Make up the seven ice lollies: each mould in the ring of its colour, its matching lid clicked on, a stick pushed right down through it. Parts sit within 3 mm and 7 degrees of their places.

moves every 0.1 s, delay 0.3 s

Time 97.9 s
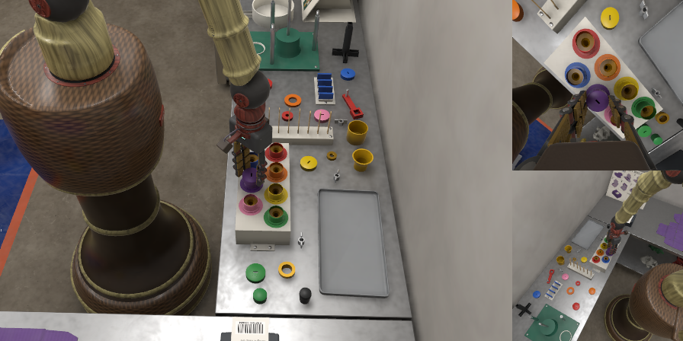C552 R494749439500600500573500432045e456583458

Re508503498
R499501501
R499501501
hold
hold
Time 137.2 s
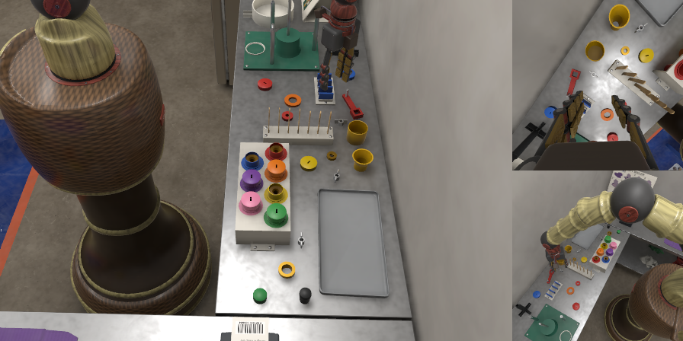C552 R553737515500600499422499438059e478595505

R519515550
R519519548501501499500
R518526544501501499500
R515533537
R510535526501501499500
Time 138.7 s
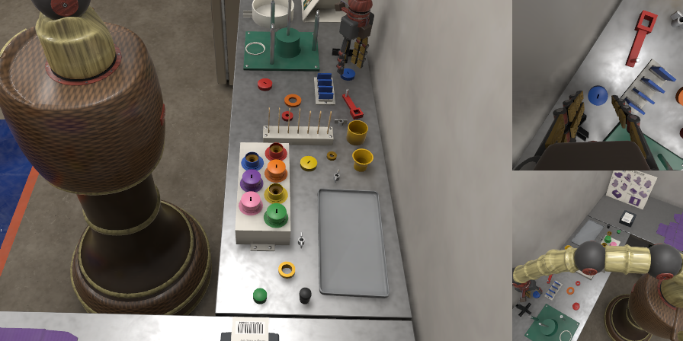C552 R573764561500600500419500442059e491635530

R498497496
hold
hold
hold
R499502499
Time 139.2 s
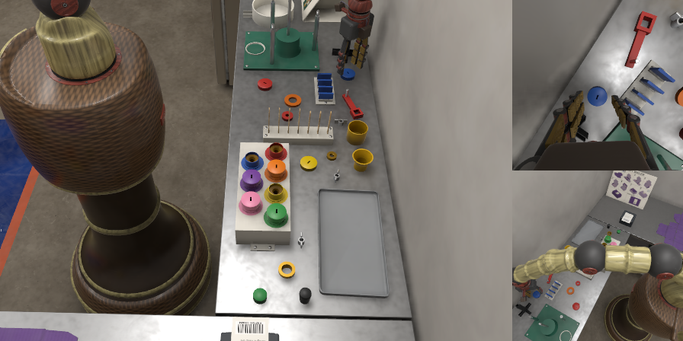C552 R573764560500600500419500442059e491635529

R499505499
R499509499
R499509499
R499508499
R499505499500500499478
R499502499
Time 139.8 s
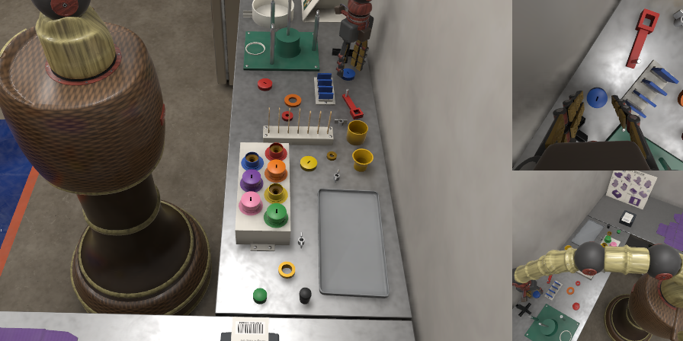C552 R573767560500600500419499442059e491637529

R498500499
hold
hold
hold
hold
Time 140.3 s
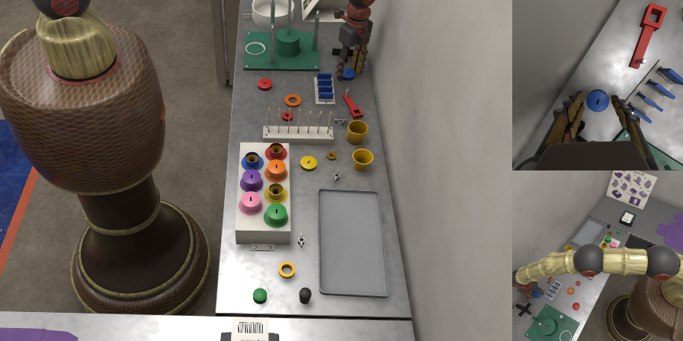C552 R573771560500600499419500442059e492640530

hold
hold
R499492499
R498484498
R495471494501501500500
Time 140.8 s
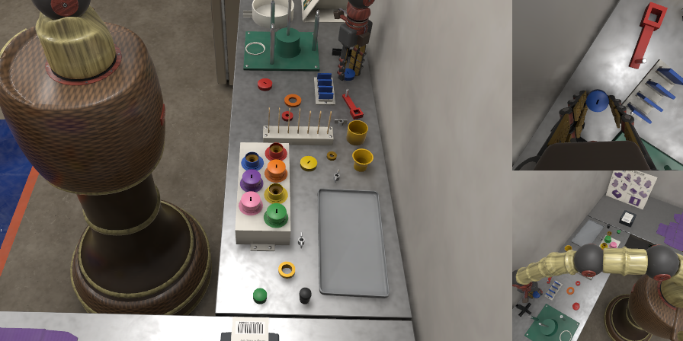C552 R573771560500600499419500442046e492640530

R490461488
R484456479500502501500
R479458470
R474465463500503501500
R471471460500503501500
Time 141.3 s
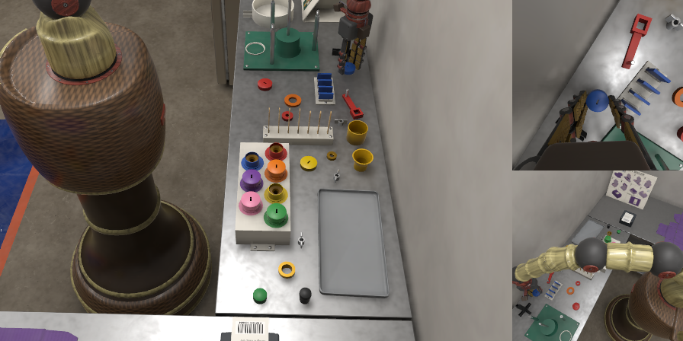C552 R571761558501600500418501442045e490629528

R468477458499503501500
R468480457499503501500
R468483455499504501500
R467486454500504501500
R467488454500503501500
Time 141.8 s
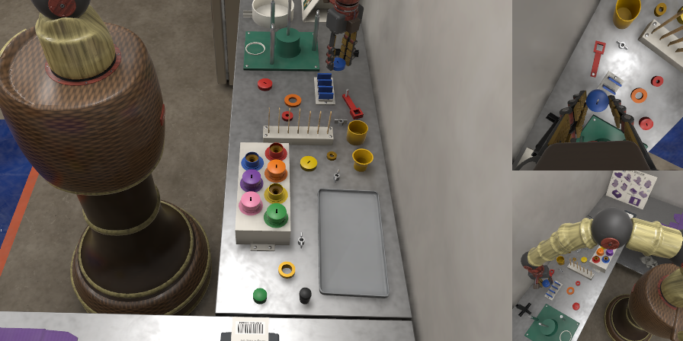C552 R558744540501600501416501446045e481604518

R466489454499503501500
R467490454499503501500
R467492455499503501500
R467494454499503501500
R467494454499503500500
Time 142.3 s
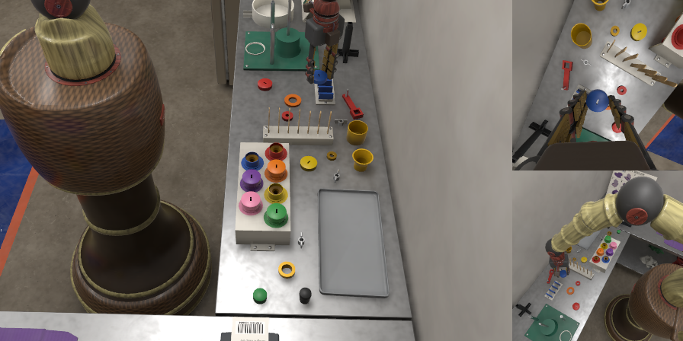C552 R541738517501600501412501452045e472589505

R466495454500504500500
R466495454500504500500
R466497454499503501500
R467498454499503501500
R467500454499503501500
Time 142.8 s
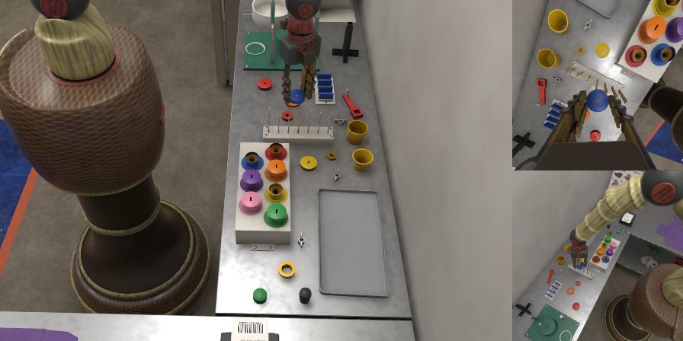C552 R525735497501600500410501456045e462580492

R467502454499503500500
R468506455499503500500
R470511457499503501500
R475517466499503501500
R483520476
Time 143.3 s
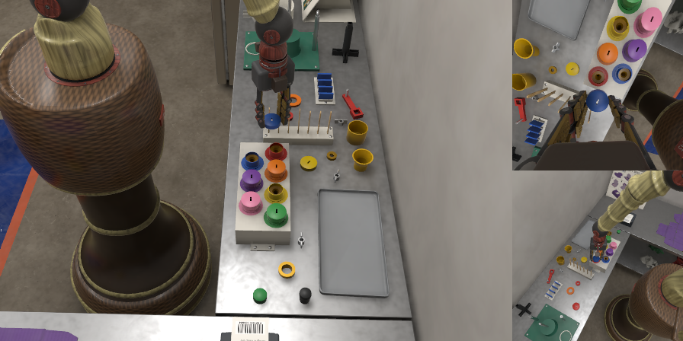C552 R508735473500600501408500462045e454575480

R490518488499501500500
R496513496
R499505500
hold
hold
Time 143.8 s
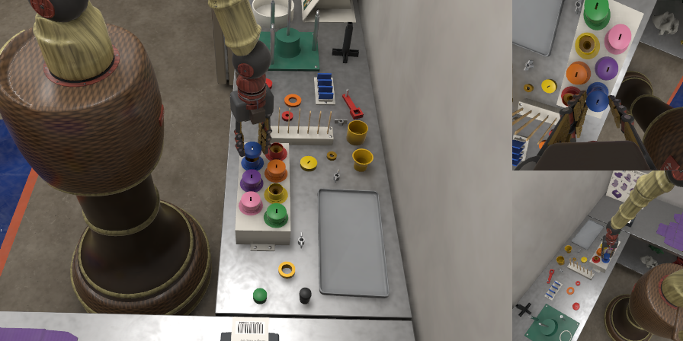C552 R495744456500600500406500466045e454579469

R499499500
hold
hold
R500499501
hold
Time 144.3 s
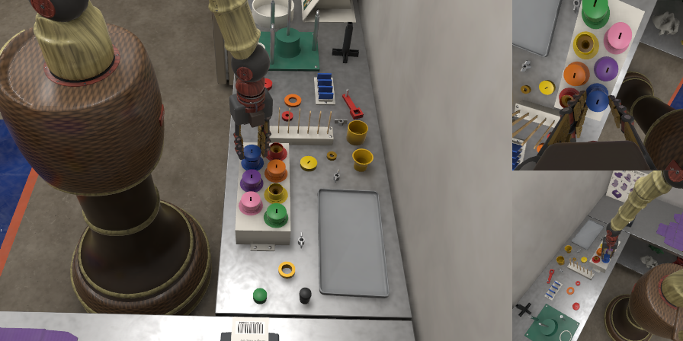C552 R495745455500600500406500466045e455580469

R499499501
hold
hold
R499501501500501500500
R499504501
R499506501500501500500
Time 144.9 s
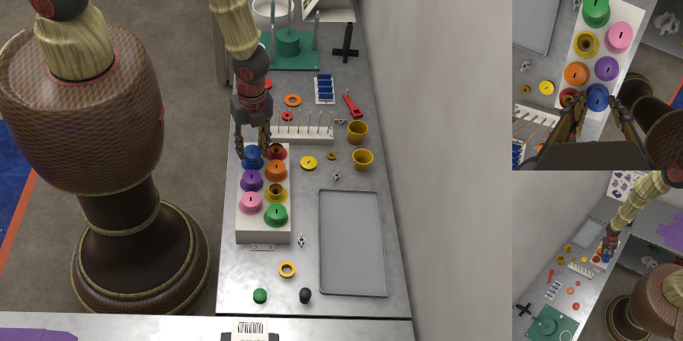C552 R495746456500600500406500466045e455580469

R500506501
R499505500
R498504500
R498503500
hold
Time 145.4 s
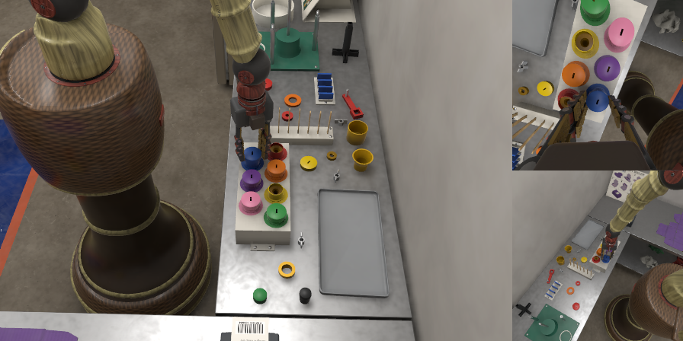C552 R495748456500600500405500468045e457582469

R499500500
hold
hold
R499502500
R499504500
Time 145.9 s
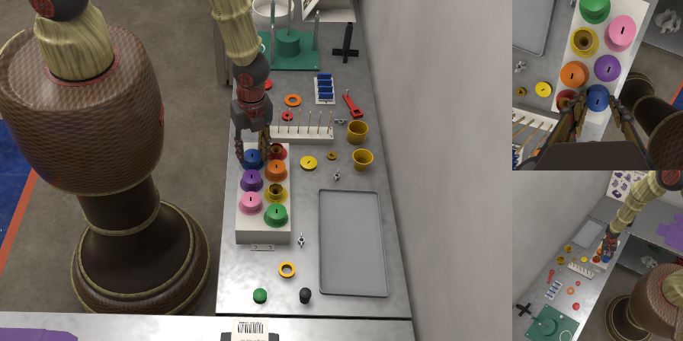C552 R495750456500600500405500468045e458584468

R499506500
R499507501
R499508501
hold
hold
R499505500
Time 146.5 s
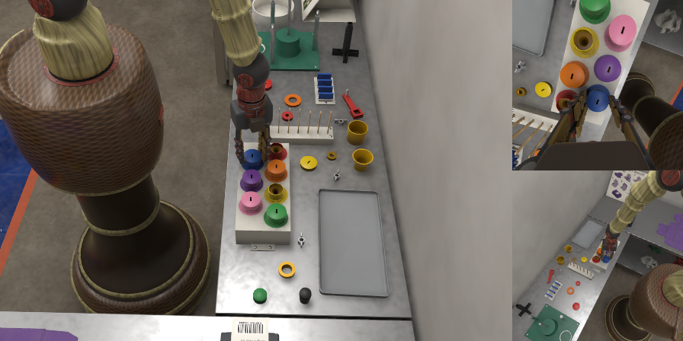C552 R495750456500600499405500468045e458584468

R499503500501501499511
R499501500
R499500500
hold
hold
hold
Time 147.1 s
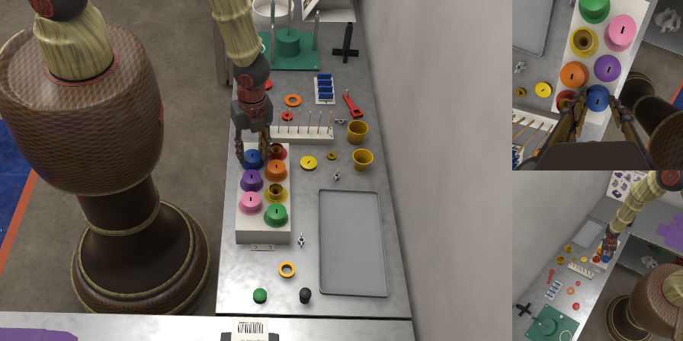C552 R495750456500600500405500468045e458584468

hold
hold
hold
hold
R499492501
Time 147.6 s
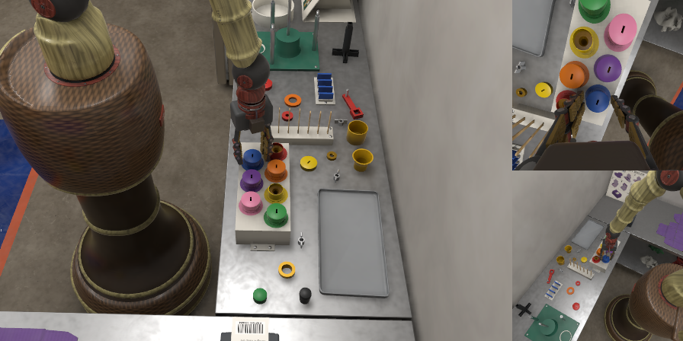C552 R495751456500600500405500468057e458584468

R499484502500500500503
R500473507
R500466515
R502467531
R503475545
R504485554
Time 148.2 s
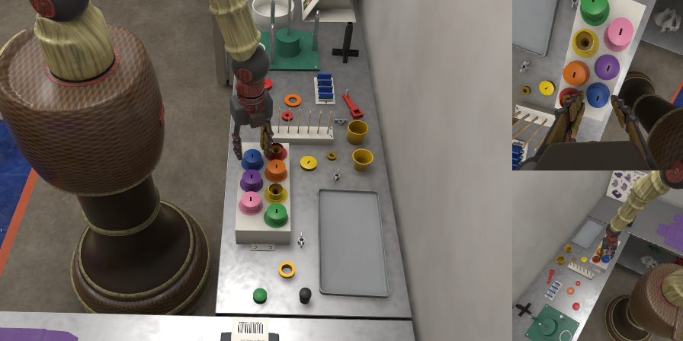C552 R495747456500600500405501469057e455580470

R505493556
R505498556
R505501556
R504503556
R504505556
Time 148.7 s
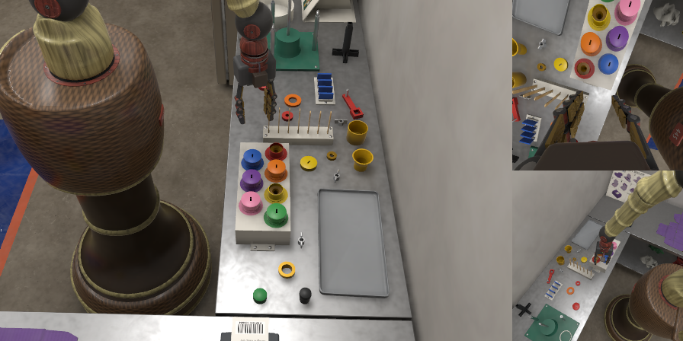C552 R498734479500600499405500468060e449572485

R504507556
R504509556
R504512555
R504514554
R504519552
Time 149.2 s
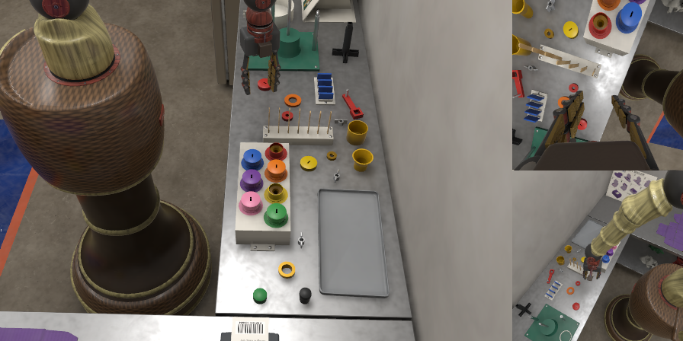C552 R501736509500600499405500468060e452574501

R504523550
R504530545
R503535539
R501537526
R500534515
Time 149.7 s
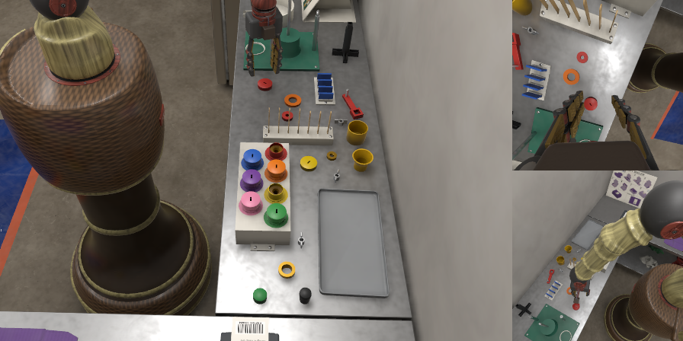C552 R504744534500600499405500468060e458583518

R500525505
R499516501
R499507499
hold
hold
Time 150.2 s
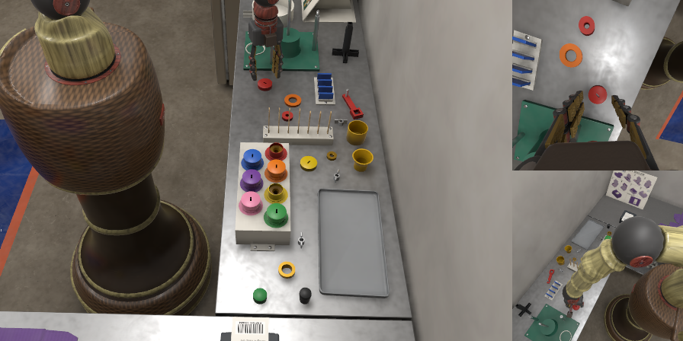C552 R506763549500600500405500468060e465598529

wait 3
R499498499
hold
hold
R499501499
R499505499500499500500
R499509499
R499510499
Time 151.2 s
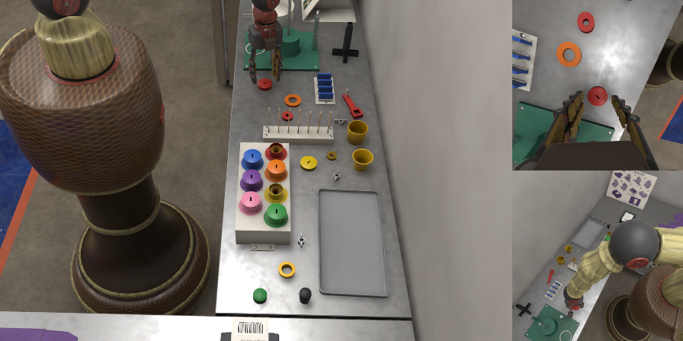C552 R505765549500600500405500468060e466600529

R499508499
R500505499500500500478
R500503499
R499501499
hold
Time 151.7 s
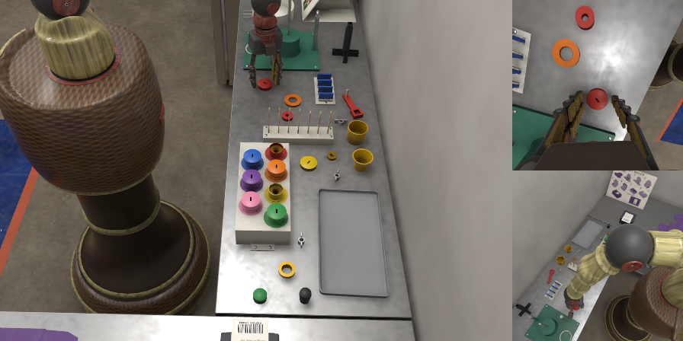C552 R505769549500600500405500468060e468604530

hold
hold
hold
hold
hold
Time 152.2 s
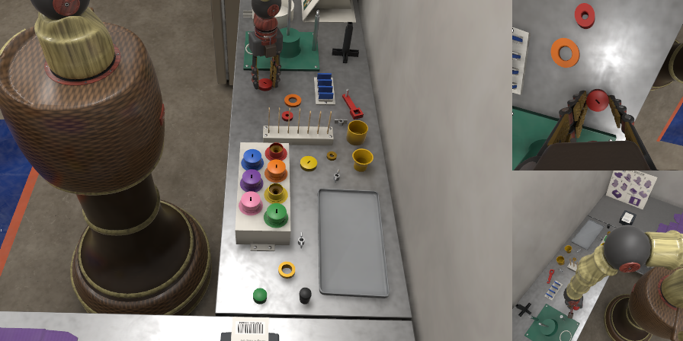C552 R506771549500600500405500468046e469605531

R499492499
R499483497500501500500
R500469492500503500500
R500459484500505500490
R501455472500509500500
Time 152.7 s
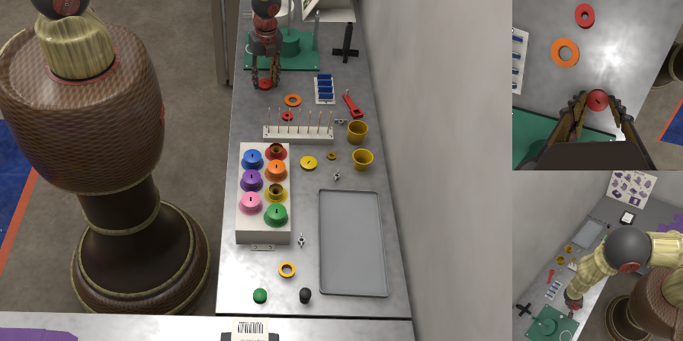C552 R505770549500600500405500468045e468604530

R502457462500513500500
R503462454500515501500
R503468449499517501500
R503474446499518501500
R503477445499518501500
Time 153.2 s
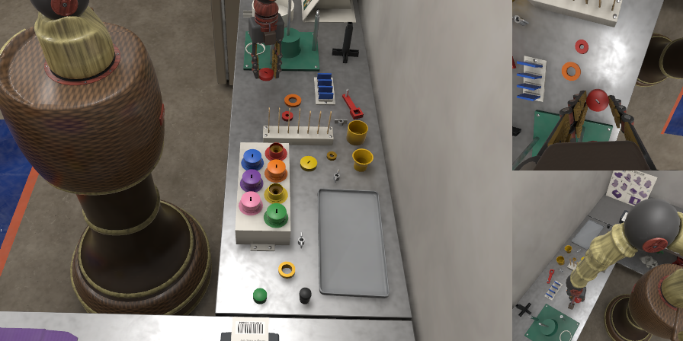C552 R506751539501600501402501480045e461588520

R504480444499519500500
R504482443499519500500
R504485442499519500500
R504487441499520500500
R503491440499520500500
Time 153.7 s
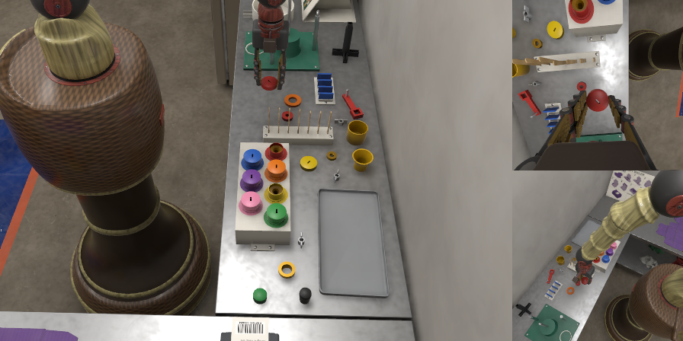C552 R508738512500600501401500512045e456577502

R503495441499520501500
R504503442499520501500
R504512446498518500500
R502523459498514500500
R502529474499509500500
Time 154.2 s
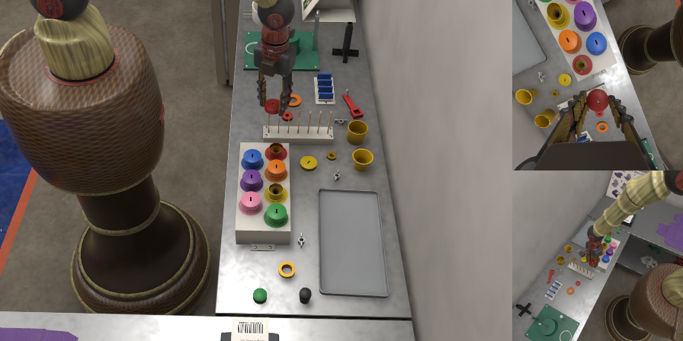C552 R509732482500600501411499545045e454574485

R500525488499504500500
R499517496
R498507500
hold
hold
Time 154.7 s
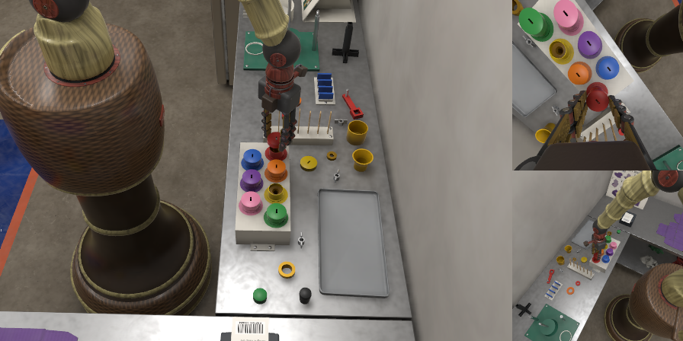C552 R511743463499600501423499563045e461582475

hold
hold
hold
hold
R500499500
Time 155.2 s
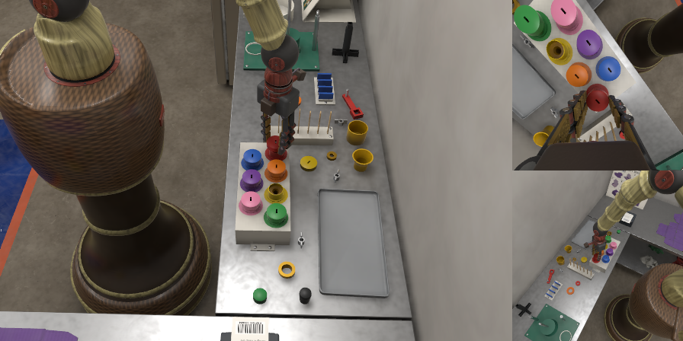C552 R510745463500600500422500563045e462584475

hold
hold
R499498500
hold
R499499500
R499502501
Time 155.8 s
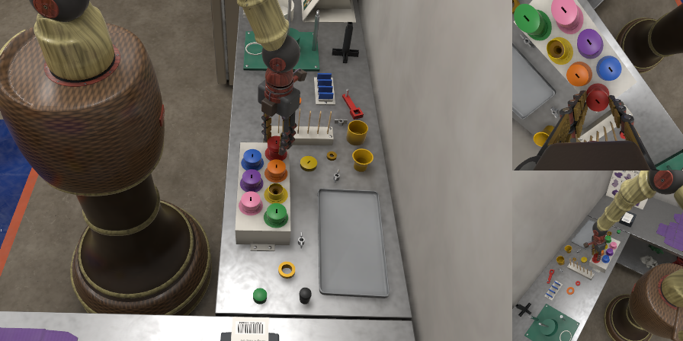C552 R511746464500600500422500563045e462584475

R499505501500500499500
R499507500
R499506500
R499505500
R499503500
R498502500
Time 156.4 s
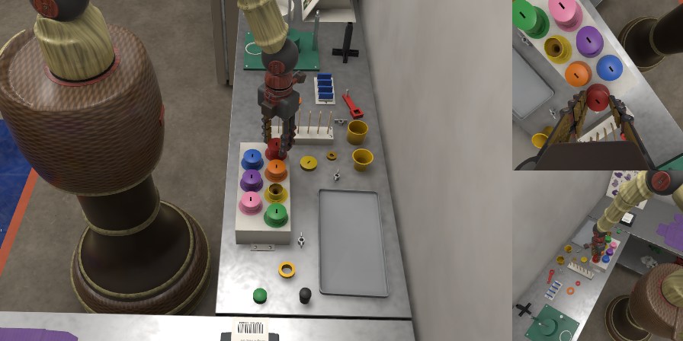C552 R511748464500600500422500563045e463585474

hold
R498500500
hold
hold
R499502500
R499503500
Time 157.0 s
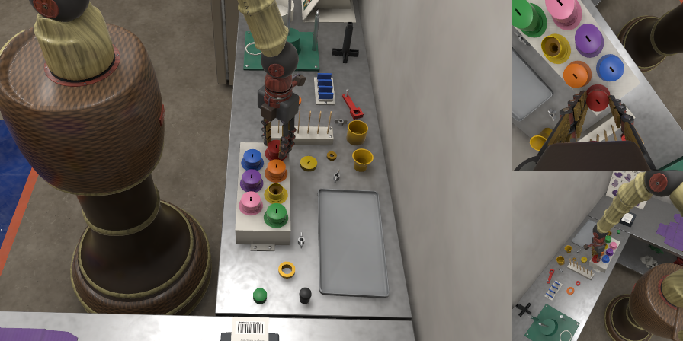C552 R511750464500600500422500563045e464587474

R499505500
R499506500
R498506500
R498507500
hold
hold
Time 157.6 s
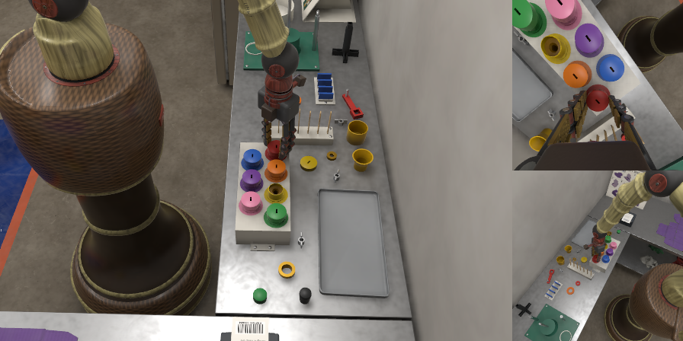C552 R511750464500600500422500563045e465587474

R498504500
R498502500500500500511
R498500500
R498499500
hold
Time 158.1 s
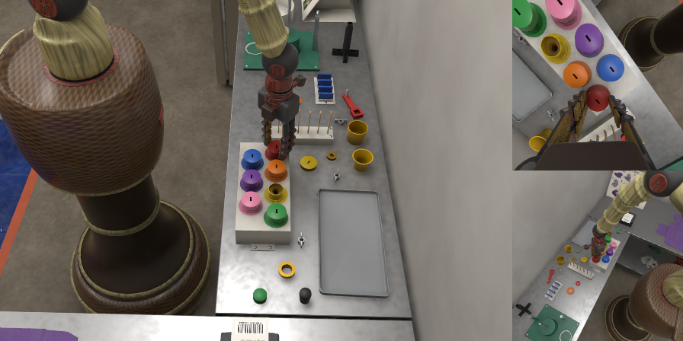C552 R511750464500600500422500563045e465588474

hold
hold
hold
hold
hold
